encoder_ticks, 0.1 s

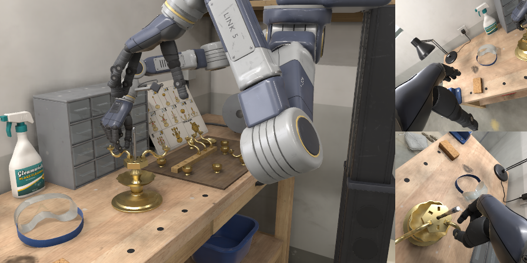R joints 10 75 -86 54 92 -61 -36, 572 21 171, -5 -16 -99, 26 95 -16, 6, tips 15 32 124, 16 60 125, 7 45 63, -10 43 56, -22 41 51. L joints -92 -66 147 124 82 -115 15, 322 374 413, 0 0 -100, -100 0 0, 96, tips 15 12 123, 21 -106 124, 4 -106 125, -13 -107 122, -28 -104 102. Torso joints 761. Base. Camera 47 1016 536, 27 -92 -28, -96 -28 0
2164,2900,1065,2659,3092,1357,1638,6,15,32,124,16,60,125,7,45,63,-10,43,56,-22,41,51,1005,1295,3718,3454,2979,743,2222,96,15,12,123,21,-106,124,4,-106,125,-13,-107,122,-28,-104,102,761,0,0,2048

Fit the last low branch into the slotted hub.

2165,2921,1057,2666,3109,1351,1646,6,15,32,124,15,62,125,7,44,70,-10,42,61,-22,41,55,1003,1291,3721,3452,2982,742,2224,96,15,12,123,21,-106,124,4,-106,125,-13,-107,122,-28,-104,102,759,0,0,2048
